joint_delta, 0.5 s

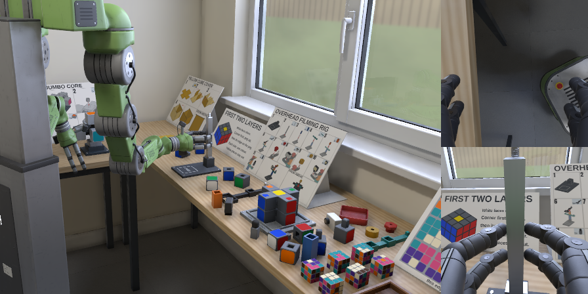R joints -28 10 6 71 72 55 -11, 681 -85 136, 95 -32 -1, -32 -95 1, 19, tips 18 -15 147, 18 19 146, -18 19 146, -18 -16 146. L joints 38 -33 21 125 148 128 160, 314 306 44, 29 -8 -95, -49 -87 -8, 126, tips 18 74 147, 18 -74 147, -18 -74 147, -18 74 147. Torso joints 665. Base. Camera -747 -1162 680, 78 55 -31, 58 -81 3

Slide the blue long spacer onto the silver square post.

R479387549630578540455543t500477500i500520500m500520501r500478500 L499500500500500500501500 B500500500
